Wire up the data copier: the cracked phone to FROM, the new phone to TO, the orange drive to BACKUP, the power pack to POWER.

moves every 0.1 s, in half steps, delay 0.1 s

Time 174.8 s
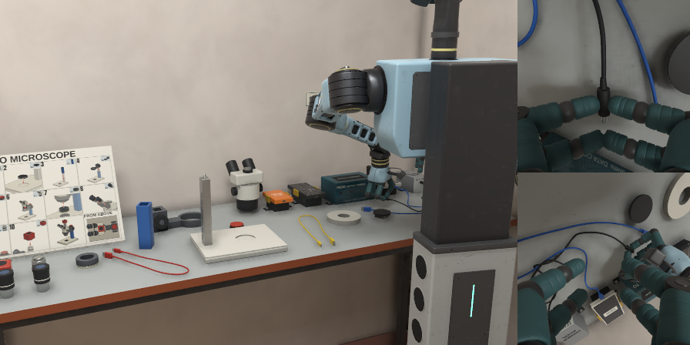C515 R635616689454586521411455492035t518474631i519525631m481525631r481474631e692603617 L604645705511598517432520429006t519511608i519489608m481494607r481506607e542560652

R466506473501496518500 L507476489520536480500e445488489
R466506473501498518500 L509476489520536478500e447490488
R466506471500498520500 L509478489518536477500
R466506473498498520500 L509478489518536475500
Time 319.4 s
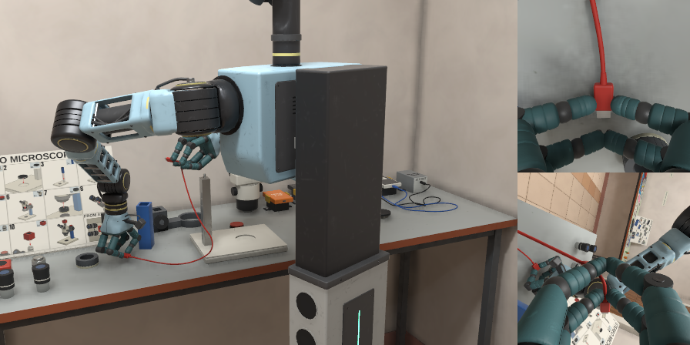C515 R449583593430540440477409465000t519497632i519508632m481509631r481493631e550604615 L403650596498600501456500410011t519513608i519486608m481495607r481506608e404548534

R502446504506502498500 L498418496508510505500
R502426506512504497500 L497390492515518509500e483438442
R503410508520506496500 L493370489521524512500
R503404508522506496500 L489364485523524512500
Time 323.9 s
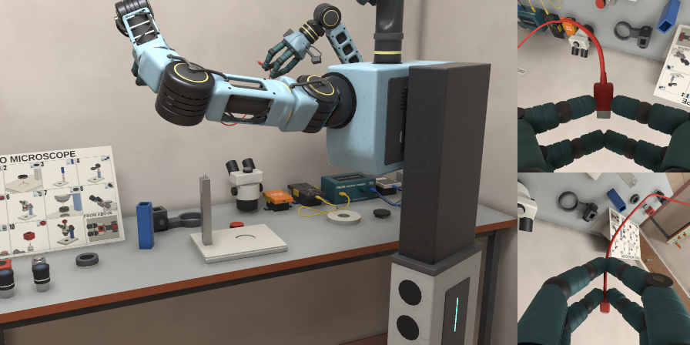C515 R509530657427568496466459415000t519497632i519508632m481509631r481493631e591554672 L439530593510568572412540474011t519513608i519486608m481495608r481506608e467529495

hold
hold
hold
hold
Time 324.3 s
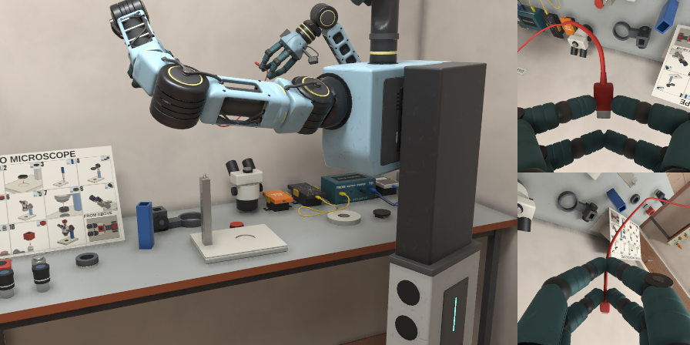C515 R507530656427569496466459415000t519497632i519508632m481509631r481493631e591554672 L438530593510568572413541474011t519513608i519486608m481495608r481506608e466529494

hold
hold
hold
hold
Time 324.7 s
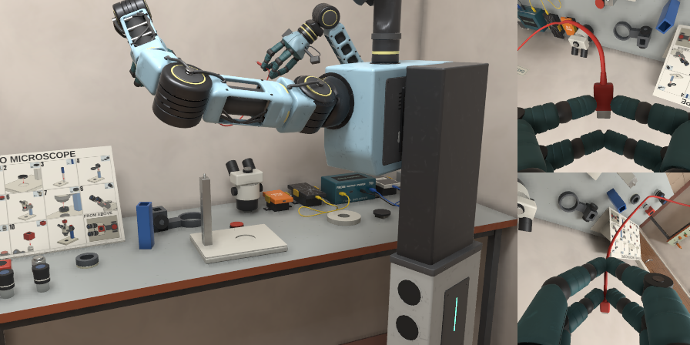C515 R507530656427569496466459415000t519497632i519508632m481509631r481493631e591554672 L438530593510568572413541474011t519513608i519486608m481495608r481506608e466529494

hold
hold
hold
hold
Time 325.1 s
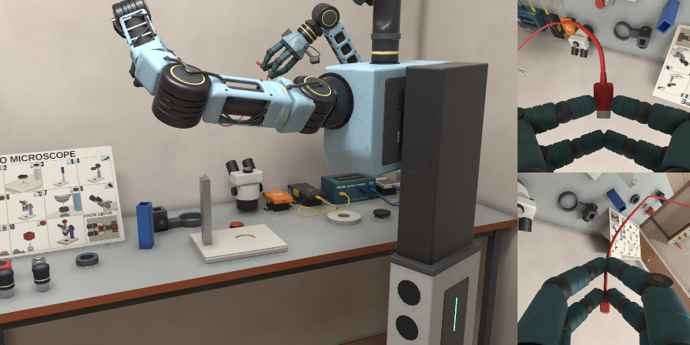C515 R508530656427569496466459415000t519497632i519508632m481509631r481493631e591554672 L439530593510568572413541474011t519513608i519486608m481495608r481506608e466529494

hold
R517516511500504496500 L513502513498500500500
R534534527503508492500 L526504530494502500500
R554558547505514486500e573512516 L540506549490502499500
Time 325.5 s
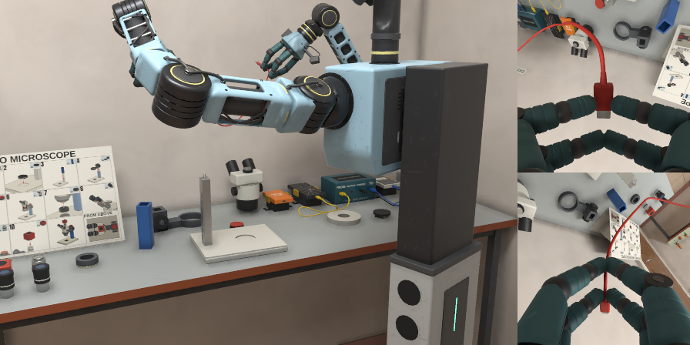C515 R509532657428570498464460416000t519497632i519508632m481509631r481493631e593555673 L439531594510569572413541473011t519513608i519486608m481495608r481506608e466528495

R567574560505518482500e589516515 L551508564488502499500
R571588564506520480500e594520510 L556510573486502497500
R567598560504520480500e586528501 L558510575486504497500
R556608549504520478500 L556512573486504497500
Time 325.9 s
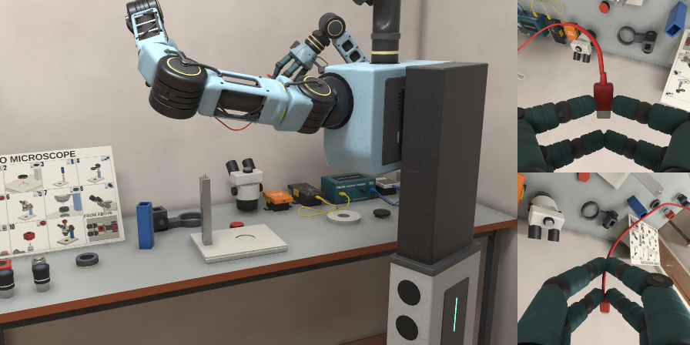C515 R518543666434575506453466419000t519497632i519508632m481509631r481493631e607558674 L446532604512573567413540472011t519513608i519486608m481495608r481506608e463523503

R545616540502522478500 L556512573486504497500
R530624525502522476500 L556512573486502497500
R519630516502522478500 L556512573486502497500e492462574
R509634507500522476500 L556512573486502497500e496462576
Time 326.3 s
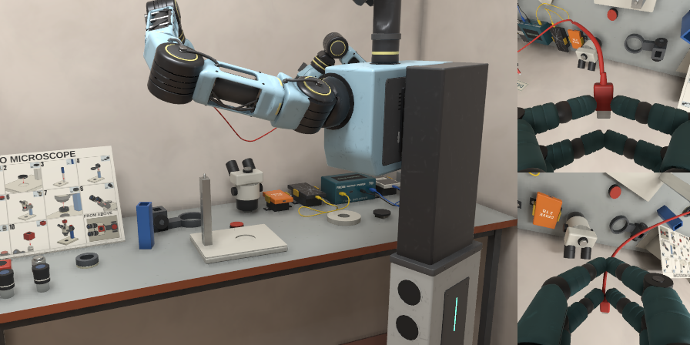C515 R525563673445583514440473425000t519497632i519508632m481509631r481493631e617564672 L455534616514579560413539470011t519513608i519486608m481495608r481506608e461518514

R506634502500524478500 L554516571486504497500e500464578
R504634500500524478500 L555522569486504497500
R504634500498524478500 L551532566486504497500
R504634500498524478500 L547544560488502497500
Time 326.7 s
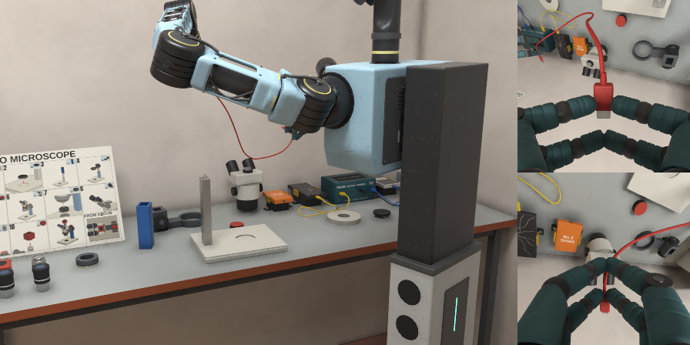C515 R526585674458589520428481433000t519497632i519508632m481509631r481493631e618570670 L464537627517583553413538469011t519513608i519486608m481495608r481506608e461513527

R504634500496524478500 L542558554488502497500
R502634498496524480500 L533568543488502497500
R502632500494524479500 L527578532486502497500e502508550
R502634500494526479500 L520582524486502497500
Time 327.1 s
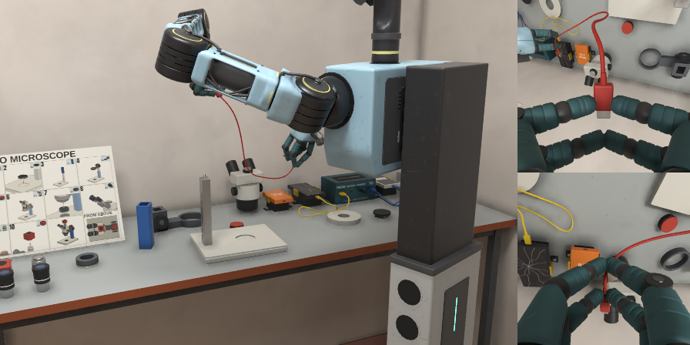C515 R527610675475594523416490446000t519497632i519508632m481509631r481493631e615576666 L471549637520587545413537467011t519513608i519486608m481495608r481506608e461514536

R504634502494526479500 L515586517486502497500
R502634504493524481500 L511588513486502497500
R499628508493522483500e463540465 L511586511486504497500
R497604512e468534469 L509570509490502497500
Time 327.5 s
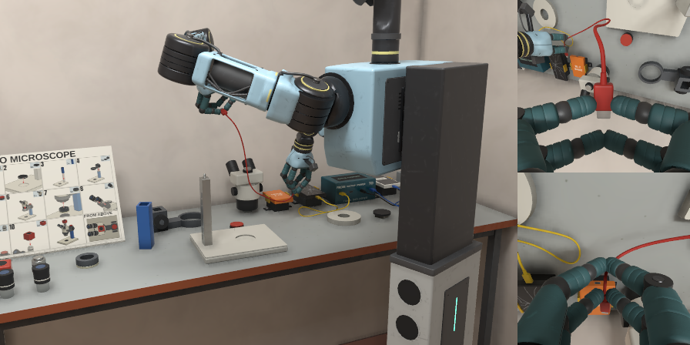C515 R527633676489597521409499458000t519497632i519508632m481509631r481493631e610582662 L473563640522590538414536465011t519513608i519486608m481495608r481506608e461517542

R497574512498508494500 L507550507
R499540508 L506528502
L504512498
hold
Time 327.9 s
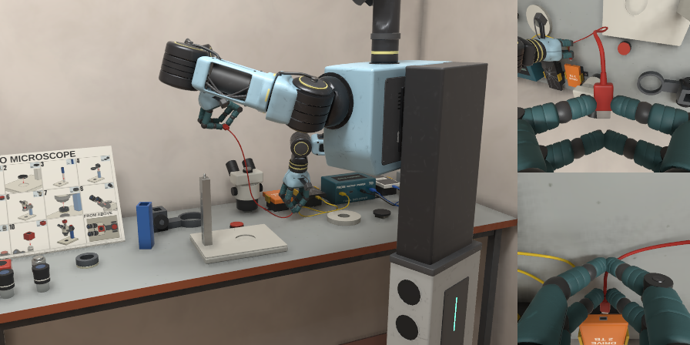C515 R527642677492598521408501461000t519497632i519508632m481509631r481493631e608585659 L474570641523591536414536464011t519513608i519486608m481495608r481506608e461519544

hold
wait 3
R500498498
R498498498
hold
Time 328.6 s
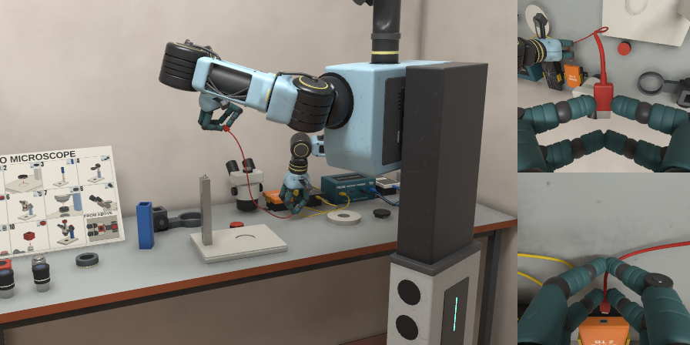C515 R527642677492597521408501461000t519497632i519508632m481509631r481493631e607585659 L474570641523591536414536464011t519513608i519486608m481495608r481506608e461519544

hold
hold
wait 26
R502500504502502496500
R499500510502502494500
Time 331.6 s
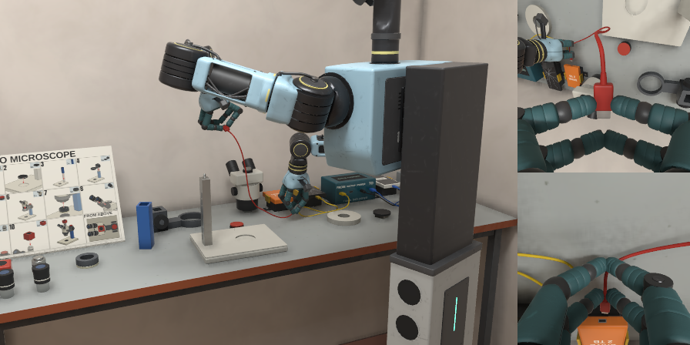C515 R526642677492597521408501462000t519497632i519508632m481509631r481493631e607585659 L474570641523591536414536464011t519513608i519486608m481495608r481506608e461519544

R499500516505502492500
R497500518505502492500
hold
hold
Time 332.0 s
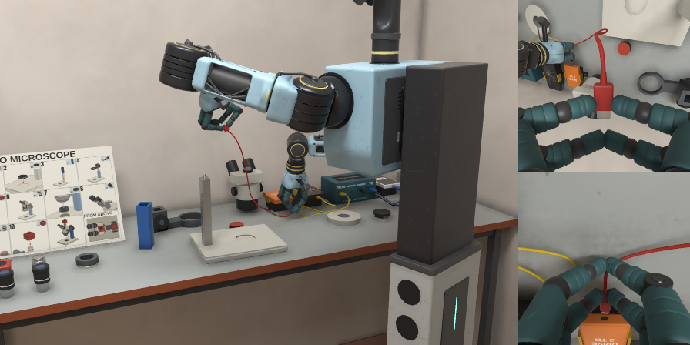C515 R526643680496597523407505463000t519497632i519508632m481509631r481493631e604585659 L474570641523591536414536464011t519513608i519486608m481495608r481506608e461519544

hold
R502498500500500500500
hold
hold
hold
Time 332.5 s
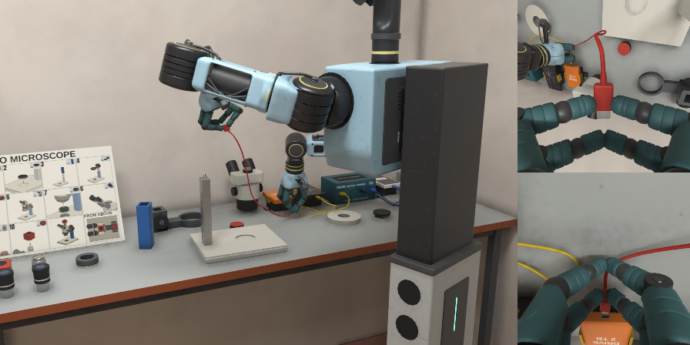C515 R526643680497597523407506463000t519497632i519508632m481509631r481493631e604585659 L474570641523591536414536464011t519513608i519486608m481495608r481506608e461519544

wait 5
R500498502
R498498504
R498498506
R497498508
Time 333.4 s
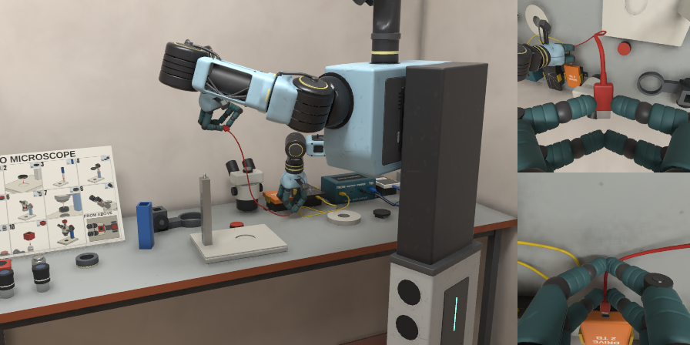C515 R526643681497597523407506463000t519497632i519508632m481509631r481493631e603584659 L474570641523591536414536464011t519513608i519486608m481495608r481506608e461519544

R497500508
R497502508
R497502510 Lt500497499i500508495
R497500512
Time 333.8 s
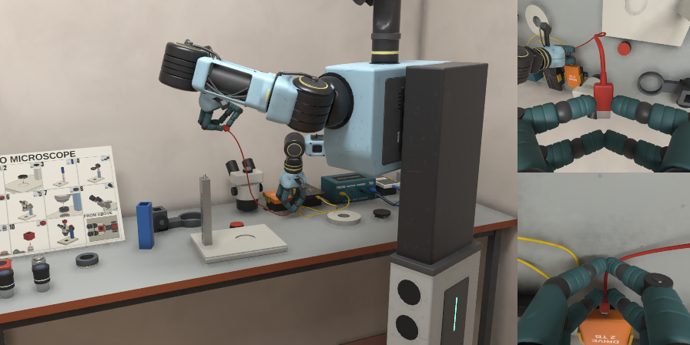C515 R525643682497597523407506463000t519497632i519508632m481509631r481493631e602584659 L474570640523591536414536464011t519513609i519487608m481495608r481506608e461519544

R495498514
R495498518
R494498520 Lt500495497i500506497m500506497r500494497
R494498522 Lt500496498r500493496
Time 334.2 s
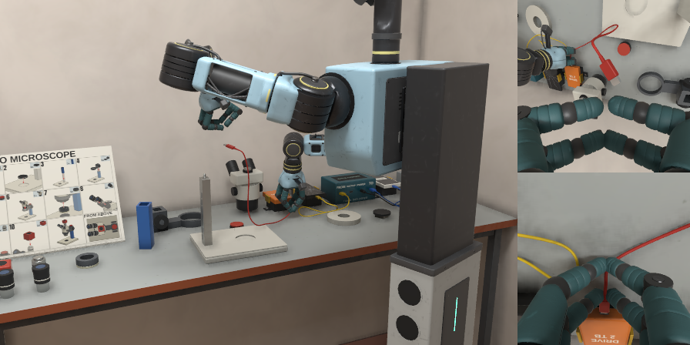C515 R524643684498597523407506463000t519497632i519508632m481509631r481493631e601584659 L474570640523591536414536464001t519510607i519493604m481495608r481506608e461520544

Lt500497502i500500505m500501501r500498501
R502500502500500500500 Lt500497503i500501505m500501501
Lt500497502
Lt500500499i500500501m500502499
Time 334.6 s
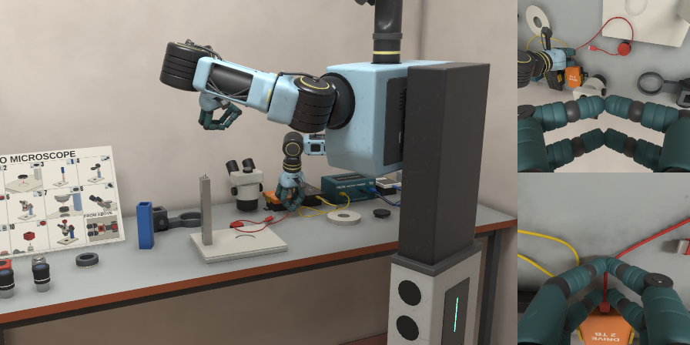C515 R524643684498597523408507463000t519497632i519508632m481509631r481493631e601584659 L474570640523591536414536464000t519507610i519493609m481494610r481507610e461520544

R500502502 Lt500497497i500503497m500506496r500494496
Lt500495496i500506495m500509494r500491494
Lt500496497
Lt500499500i500501500m500503498r500496498
